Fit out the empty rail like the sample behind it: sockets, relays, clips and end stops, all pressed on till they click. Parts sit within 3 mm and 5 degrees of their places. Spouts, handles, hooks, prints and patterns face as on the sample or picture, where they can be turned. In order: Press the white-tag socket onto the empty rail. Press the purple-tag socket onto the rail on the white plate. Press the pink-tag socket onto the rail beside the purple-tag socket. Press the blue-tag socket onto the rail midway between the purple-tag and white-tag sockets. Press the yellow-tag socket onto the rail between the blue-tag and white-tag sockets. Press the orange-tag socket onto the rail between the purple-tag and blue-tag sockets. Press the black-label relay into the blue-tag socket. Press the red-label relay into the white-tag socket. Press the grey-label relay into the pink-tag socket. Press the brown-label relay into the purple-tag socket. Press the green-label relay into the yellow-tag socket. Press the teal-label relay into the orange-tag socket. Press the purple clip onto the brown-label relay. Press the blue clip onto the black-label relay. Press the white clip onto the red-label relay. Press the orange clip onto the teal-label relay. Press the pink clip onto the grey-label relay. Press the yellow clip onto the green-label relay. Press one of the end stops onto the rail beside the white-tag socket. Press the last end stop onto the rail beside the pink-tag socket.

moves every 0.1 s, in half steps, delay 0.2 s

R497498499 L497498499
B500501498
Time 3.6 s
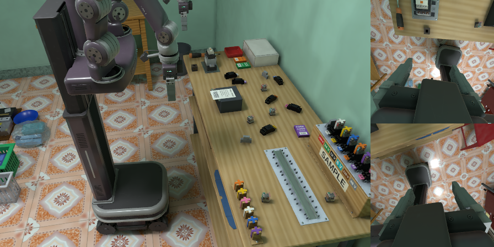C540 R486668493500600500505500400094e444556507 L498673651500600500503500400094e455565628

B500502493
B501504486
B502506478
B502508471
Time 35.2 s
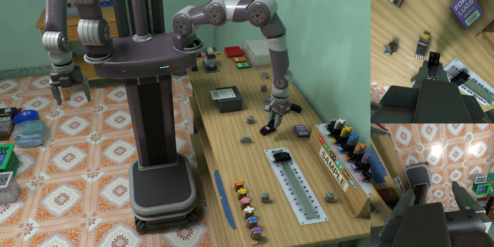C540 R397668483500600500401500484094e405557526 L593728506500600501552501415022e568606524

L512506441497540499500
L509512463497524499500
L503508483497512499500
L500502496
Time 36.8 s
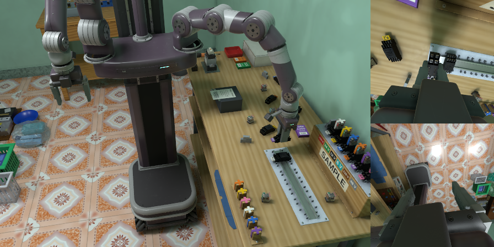C540 R397668483500600500401500484094e405557526 L596730489500600500515500401022e564615514

B524499499
B536499499
B546498499
B553498499
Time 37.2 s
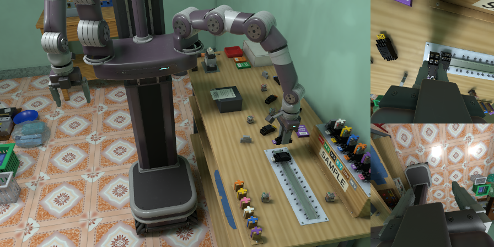C540 R397667480500600499401500484094e406557522 L597729485500600499515499401022e565615509

B558498499
B559498499
B558498498
L497496504500500500500 B554498498
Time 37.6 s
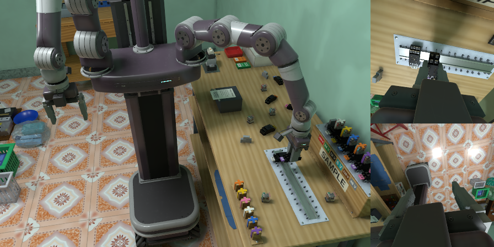C540 R400668456500600500401500484094e408557500 L599730461500600500515500401022e567615487

L497496504 B548499499
B539499499
B528499499
B516499500
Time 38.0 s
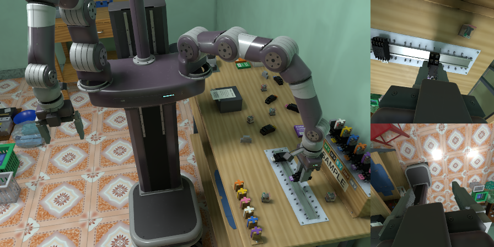C540 R402668433500600500401500484094e411557477 L602730437500600500515500401022e570615464

hold
hold
hold
hold
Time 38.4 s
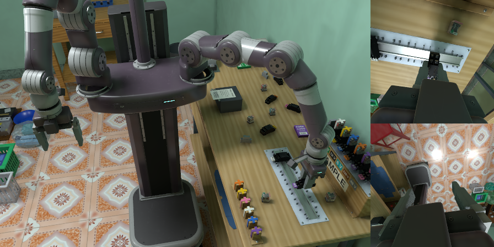C540 R403668426500600500401500484094e412556470 L603730429500600500515500401022e571615456

hold
hold
hold
hold
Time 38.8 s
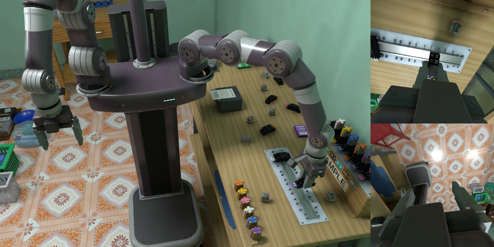C540 R403668426500600500401500484094e412557469 L603730429500600500515500401022e571615455

L496510502
L496526500
L497532499
L499528498499500498500
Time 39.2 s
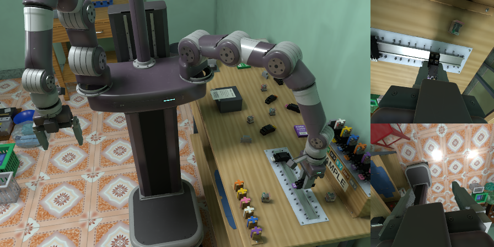C540 R403667426500600500401500484094e412557469 L602732429500600500515500401022e571616455

L498514501
L496502502
hold
hold
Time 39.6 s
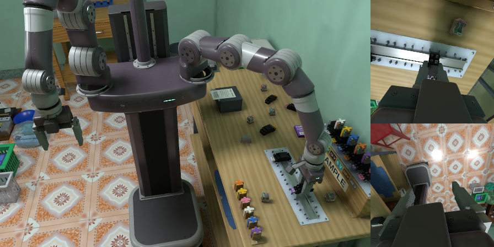C540 R403668426500600500401500484094e412557469 L602737429500600500515500401022e571621455

L497502499
L496506497
L496512500500502500500
L496514502
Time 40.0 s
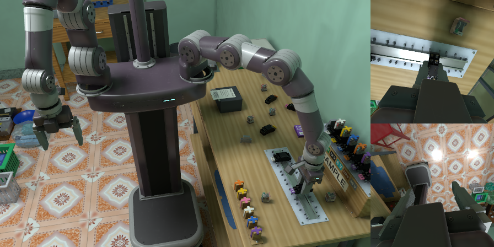C540 R403668426500600500401500484094e412557469 L602738429500600500515500401022e571622454

L498514501
L500512500
L501510502
L502506504
